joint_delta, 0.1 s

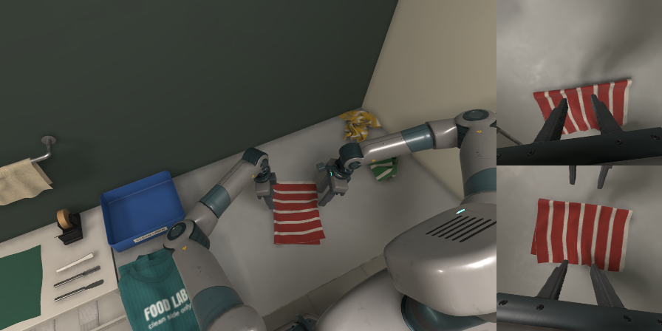R joints 79 53 -107 116 -110 56 4, 525 -235 107, 10 20 -97, 90 -44 0, 49. L joints 61 11 -74 79 -109 85 -53, 601 -55 104, -10 -21 -97, 90 -44 0, 50. Torso joints 860. Base. Camera 73 249 1119, 56 -23 -79, -42 -91 -4

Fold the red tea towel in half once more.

R459478498462472462494500 L477481488458486468484500 B500500500
